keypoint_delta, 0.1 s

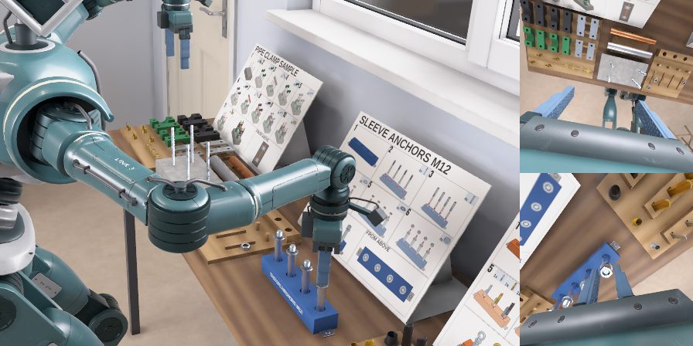R 137 674 1031, -1 100 0, -10 0 -99, 26. L -188 459 1645, 0 100 0, 40 0 -92, 110. Base. Camera 1547, 1 42 91, 100 -4 0

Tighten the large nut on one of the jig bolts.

R500500500498500500502500500 L500500500 B500500500
